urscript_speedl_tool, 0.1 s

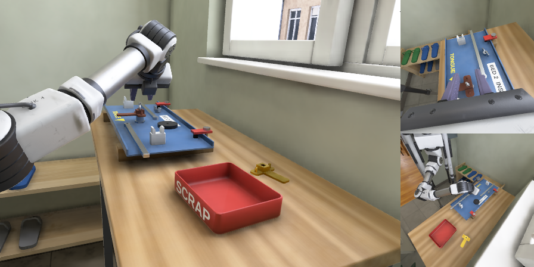R -154 138 790, -29 64 71, 93 0 38, 36. Camera 213, 1 29 96, 100 -5 0

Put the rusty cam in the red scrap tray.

speedl(in_tool([-0.043, 0.000, 0.015, 0.00, 0.00, 0.00]), a=5)
rq_move(172)
